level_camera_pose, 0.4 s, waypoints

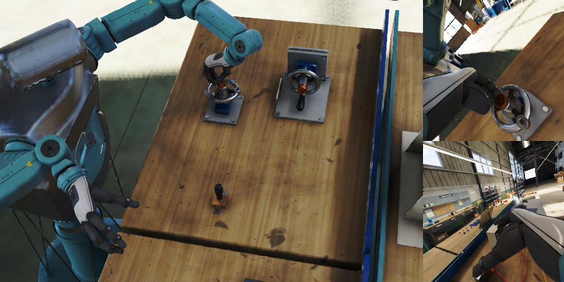R -246 1067 722, 84 49 -21, -14 -18 -97, 96, tips 15 -12 123, 21 106 124, 4 106 125. L -69 1372 1456, -1 100 0, 92 1 -39, 0, tips 7 -53 115, 24 -59 125, 7 -58 124. Base. Camera 1507, -5 75 66, 100 7 0
R439767431584549479486482403096t500500500i500500500m500500500 L483843614499600500592501461000t500500500i500500500m500500500 B500500500

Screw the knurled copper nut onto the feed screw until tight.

L484841614500600500594500465030t503534509i499484500m500482502
